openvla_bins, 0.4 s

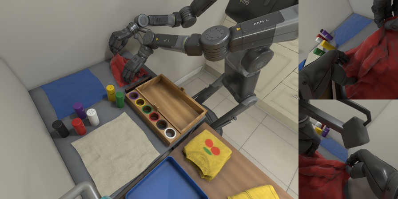R -187 -267 862, -44 77 47, -62 11 -77, 0, tips 15 49 120, 22 59 125, 4 57 124, -12 54 122, -28 56 109. L -99 -130 851, -12 60 79, 77 -45 46, 61, tips 15 -8 125, 21 -84 125, 4 -84 125, -13 -84 122, -27 -87 110. Base. Camera 608, 8 -62 -78

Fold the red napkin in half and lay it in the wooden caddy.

128 128 128 128 128 128 0 128 128 128 128 128 128 128 128 128 128 128 128 128 128 128 128 128 128 128 128 128 161 129 126 128 128 128 128 128 128 128 128 128 128 128 128 128 128 128 128
